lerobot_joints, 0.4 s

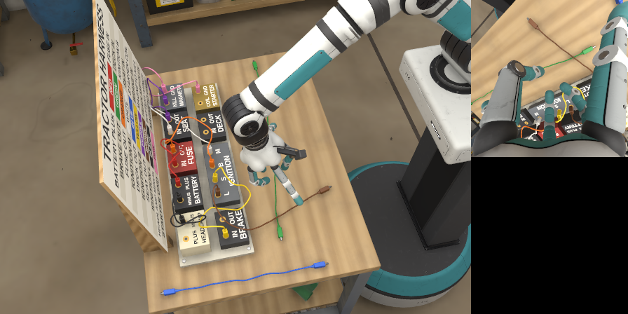R joints -13 37 88 3 70 9, 575 137 145, -27 -1 -96, 96 5 -27, 40, tips 0 -28 146, 109 -36 132, 16 23 146, -16 23 147, -113 -37 129. Torso joints 745. Base. Camera 732 747 1171, -6 -55 -84, -98 18 -5
{"j1.pos": -13.3, "j2.pos": 37.1, "j3.pos": 88.1, "j4.pos": 3.3, "j5.pos": 70.2, "j6.pos": 9.0, "grip.pos": 25, "thumb_x.pos": 0.0, "thumb_y.pos": -27.7, "thumb_z.pos": 146.3, "index_x.pos": 109.5, "index_y.pos": -35.8, "index_z.pos": 132.2, "middle_x.pos": 16.2, "middle_y.pos": 22.8, "middle_z.pos": 146.5, "ring_x.pos": -16.4, "ring_y.pos": 22.5, "ring_z.pos": 146.7, "little_x.pos": -113.5, "little_y.pos": -37.1, "little_z.pos": 128.5, "t1.pos": 745.1, "forward.pos": 0.0, "left.pos": 0.0, "turn_left.pos": 0.0}

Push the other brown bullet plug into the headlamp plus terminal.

{"j1.pos": -16.6, "j2.pos": 38.9, "j3.pos": 94.7, "j4.pos": 3.5, "j5.pos": 73.8, "j6.pos": 5.3, "grip.pos": 26, "thumb_x.pos": 0.0, "thumb_y.pos": -28.6, "thumb_z.pos": 146.6, "index_x.pos": 113.2, "index_y.pos": -36.8, "index_z.pos": 128.2, "middle_x.pos": 16.6, "middle_y.pos": 23.5, "middle_z.pos": 146.8, "ring_x.pos": -16.6, "ring_y.pos": 22.8, "ring_z.pos": 146.9, "little_x.pos": -113.2, "little_y.pos": -37.0, "little_z.pos": 129.0, "t1.pos": 745.1, "forward.pos": 0.0, "left.pos": 0.0, "turn_left.pos": 0.0}
